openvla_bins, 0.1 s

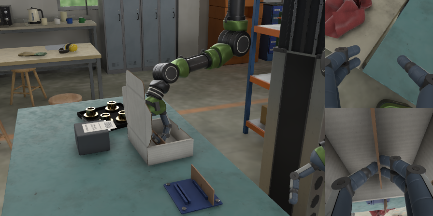R -9 109 1166, 20 98 6, 91 -21 35, 0, tips 0 -7 145, 12 8 146, -12 8 146. L 329 216 725, -49 85 -20, -73 -28 63, 62, tips 0 40 145, 12 -39 147, -12 -39 147. Base. Camera 562, -1 -93 -36

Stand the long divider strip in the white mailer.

128 128 128 128 128 128 0 128 122 131 128 134 130 128 133 130 128 128 128 128 128 128 126 128 128 128 128 128 128 128 128 128 128 128 128
